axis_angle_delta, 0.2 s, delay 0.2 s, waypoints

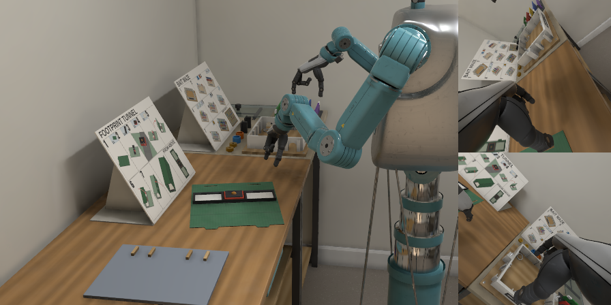R 437 -281 231, 8 -4 -100, 99 14 7, 54, tips 15 -1 124, 15 93 125, 6 43 75. L 472 8 69, 18 23 -96, -64 77 6, 50, tips 15 -4 124, 15 -93 126, 6 -44 74. Base. Camera -154 1827 733, 37 -87 -32, -92 -38 -3

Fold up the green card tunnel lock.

right position: -0.6 4.4 -2.6; rotation: -0.26 -0.45 0.86 12.3; gripper: 3.7; thumb: 0.0 1.3 0.0; index: 0.0 -1.3 0.0; middle: 0.0 0.1 0.0
left position: 0.0 1.4 -0.7; rotation: 0.14 0.87 -0.47 6.6; gripper: 3.7; thumb: 0.0 -0.9 -1.4; index: 0.0 1.1 -1.2; middle: 0.0 0.0 0.0
base: 0.0 0.1 0.0
